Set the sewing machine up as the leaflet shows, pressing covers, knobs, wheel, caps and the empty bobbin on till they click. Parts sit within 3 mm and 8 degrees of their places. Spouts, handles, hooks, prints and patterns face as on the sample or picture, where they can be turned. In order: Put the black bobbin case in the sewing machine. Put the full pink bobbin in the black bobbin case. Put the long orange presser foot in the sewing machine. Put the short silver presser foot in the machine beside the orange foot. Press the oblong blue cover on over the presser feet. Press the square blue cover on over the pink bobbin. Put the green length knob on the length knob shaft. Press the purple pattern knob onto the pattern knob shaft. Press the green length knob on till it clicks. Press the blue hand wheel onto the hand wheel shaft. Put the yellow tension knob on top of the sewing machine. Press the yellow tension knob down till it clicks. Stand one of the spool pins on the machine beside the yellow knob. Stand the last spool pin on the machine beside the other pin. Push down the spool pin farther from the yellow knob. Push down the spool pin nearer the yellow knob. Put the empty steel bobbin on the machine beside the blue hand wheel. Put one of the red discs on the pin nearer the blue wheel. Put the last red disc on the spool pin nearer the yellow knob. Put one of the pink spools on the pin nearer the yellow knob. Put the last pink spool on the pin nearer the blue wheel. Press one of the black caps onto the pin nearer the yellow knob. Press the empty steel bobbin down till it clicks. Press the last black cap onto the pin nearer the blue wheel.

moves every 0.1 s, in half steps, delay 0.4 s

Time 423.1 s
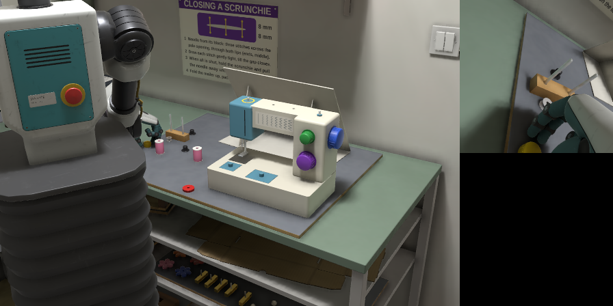C525 R424682674500600500582500557036t515521625i524572625m506573625r490540566l479539560e423627581

Rt500503500i500496500m500495500
Rt500504500i500496500m500495500
Ri500496500m500495500
Rt499499500i500496500m500501500
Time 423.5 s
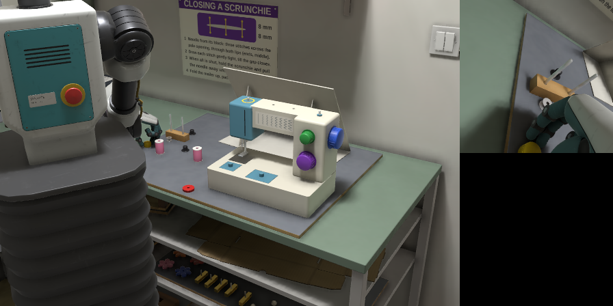C525 R424682674500600500582500557026t515527624i524568625m506568625r490540566l479539560e423627581

Rt500501499i500501500m500499499
Rt500509498i499499499m500496498r500500499l500500499
Rt501515496i499496498m500492497r500500497l501500497
Rt501513497m500493498
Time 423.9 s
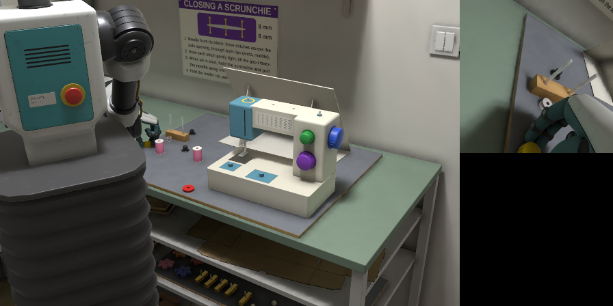C525 R424681674500600500582500557020t516528625i524564625m506563626r490540566l479539560e423627581

R499494497i499494499r500500497l501501497
R499482497r500500497l501500497
R498466499r500500497l501500498
R496452503r500500497l500500498
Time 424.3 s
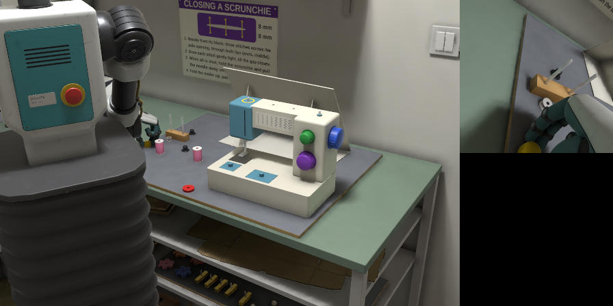C525 R424682674500600500582500557018t516530624i524564625m506563625r490540564l479539558e423627581

R495446506
R491444509r500501497l500500498
R490446511
R492464507r500501498l500501498
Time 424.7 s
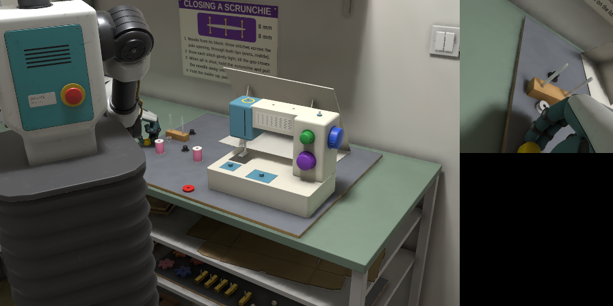C525 R424678674500600500582500557018t516530624i523563625m507563626r490540561l479539555e423627581

hold
hold
R499496497r499501499l500501499
hold
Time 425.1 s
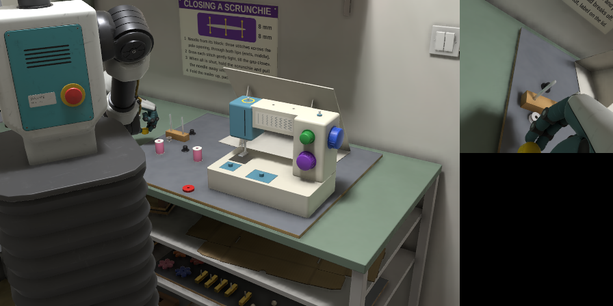C525 R422669676500600500582500557018t516530624i523563625m507563626r490540558l479539553e422626583

hold
Rm499493497r500502499
R499496497
hold
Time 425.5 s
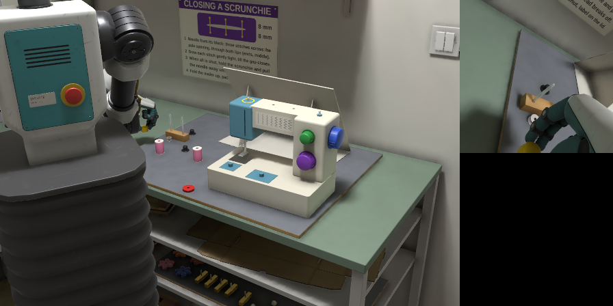C525 R422668676500600500582500557018t516530624i523563625m507563626r490541557l478541551e422625584

hold
R513482500499496502500
R531466504498490504500
R558444507499484506500
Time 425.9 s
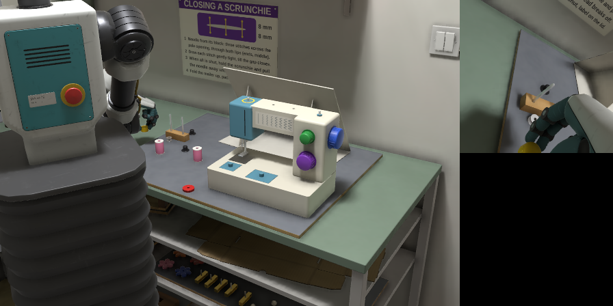C525 R422668676500600500582500557018t516530624i523563625m506563625r490543556l478541551e422625584

R573432505499478506500
R582420503501474507500
R583412501501472507500
R582410499500472504500
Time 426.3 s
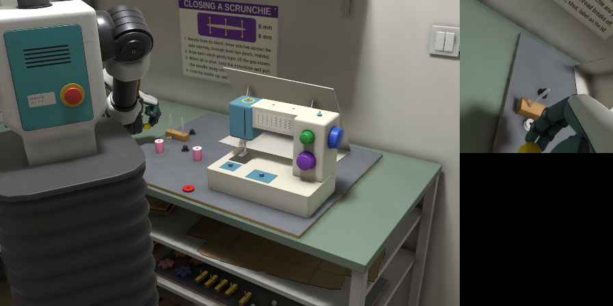C525 R427663677498600499579502561018t516530624i523563625m506563625r490543556l478541551e427626584

R580408495501472503500
R577408492502472501500
R577404492502470501500
R573404490501470498500
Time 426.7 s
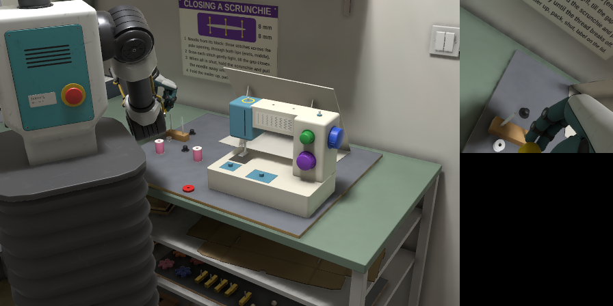C525 R441650678494600499569505573018t516530624i523563625m506563625r490543556l478541551e439627585

R572400492503470495500
R567402489503472493500
R560408490503476493500
R545422493503480495500t499512497i500495498
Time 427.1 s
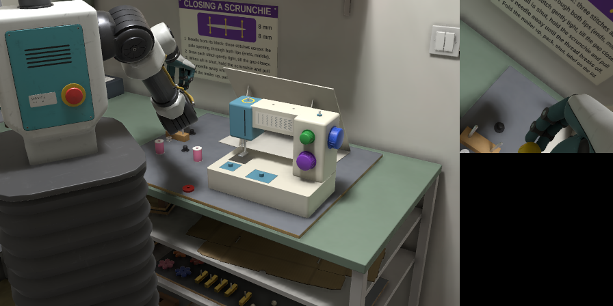C525 R456633677493600499554505584018t516530624i523563625m506563625r490543556l478541551e460623587

R531442495502486496500
R514468498501492498500
R504486500
hold
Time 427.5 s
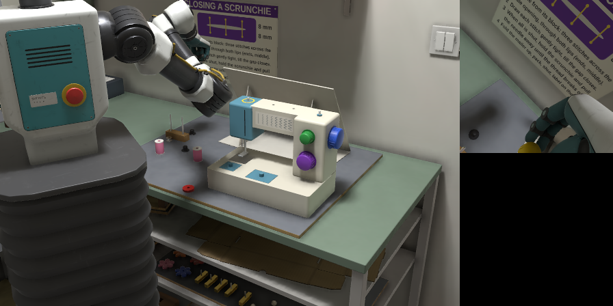C525 R469616676498600500538501592018t516530624i523563625m506563625r490543556l478541551e483610588

hold
hold
R499496497
hold
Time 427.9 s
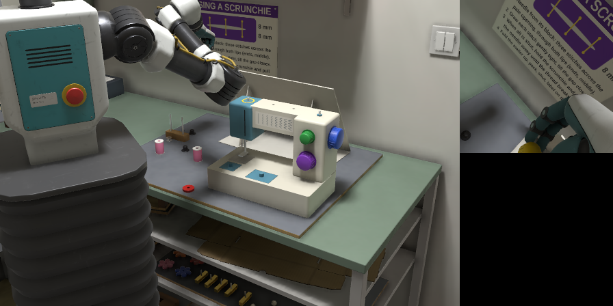C525 R472611675499600500533500594018t515530624i524563625m506563625r490543556l478541551e492602587

B502502495
B505507485
Rt501512497 B509512473
B514517461
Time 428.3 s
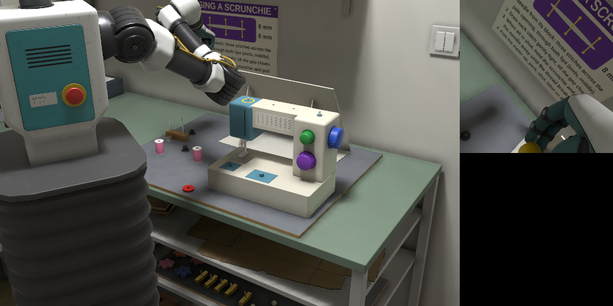C525 R472611675499600500533500594018t515530624i524563625m506563625r490543556l478541551e492602587

B518522451
B521527441
B524530433
B527532426
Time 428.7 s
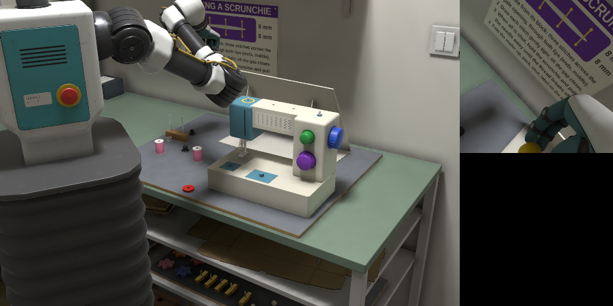C525 R477611672499600500538500592018t515530624i524563625m506563625r490543556l478541551e492602584

B529534420
B530535418
B531535417
B531535417
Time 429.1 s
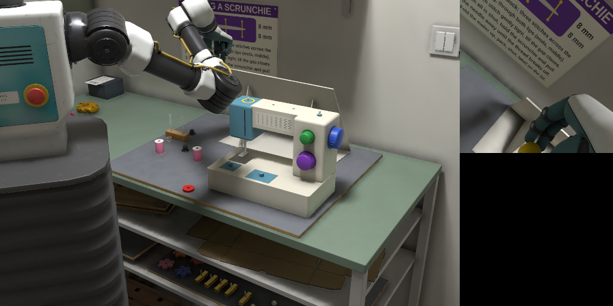C525 R488610661499600501554500584018t515530624i524563625m506563625r490543556l478541551e489602573

B530534420
B528533424
B526531429
B522527437
